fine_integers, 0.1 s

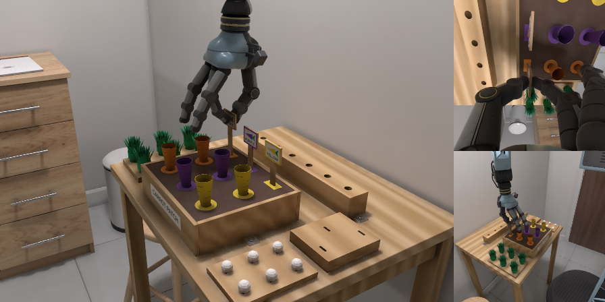R 492 327 162, -6 -2 -100, -98 -21 6, 0, tips 0 -11 175, 30 98 175, 0 10 177, -30 94 176. Camera 217 -503 472, 28 87 -42, 95 -31 0
49233,32688,16153,24032,-19446,-554,0,0,-1149,17527,3034,9807,17549,0,1048,17737,-3034,9448,17613

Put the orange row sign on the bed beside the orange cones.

49212,32622,15529,24034,-19450,-560,0,0,-347,17204,3034,9888,17499,0,-242,17145,-3034,9441,17620
